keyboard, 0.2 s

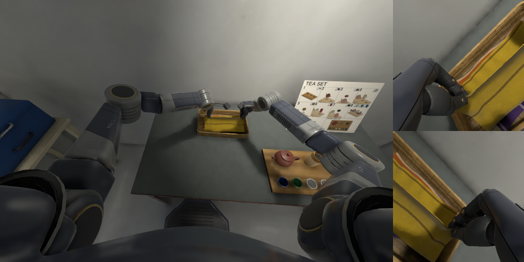R 271 593 502, 1 100 -6, -13 6 99, 0, tips 13 42 125, 23 50 126, 3 48 126, -10 43 56, -22 42 51. L 72 598 513, -2 100 -7, -25 -7 -97, 0, tips 17 -43 125, 22 -52 126, 8 -49 126, -10 -43 56, -22 -41 51. Base. Head 3 56. Camera 706, 0 83 56, 100 0 0

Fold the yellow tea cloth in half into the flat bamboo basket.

R> f6 w9 k1 L> f8 w9 k1
